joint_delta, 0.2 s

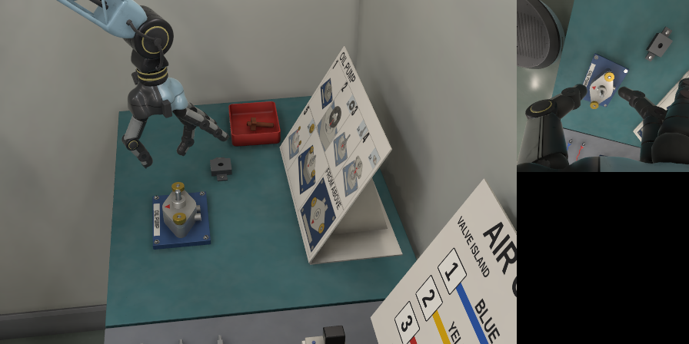R joints 11 29 20 108 -13 44 3, 687 50 154, 3 1 -100, 98 22 3, 55, tips 0 -40 176, 30 124 157, 0 38 178, -30 124 157. Torso joints 487. Camera 538 -1343 1091, 20 79 -58, 96 -26 -3

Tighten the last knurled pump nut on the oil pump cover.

R522421506591527415527499t500500500i500500500m500500500r500500501
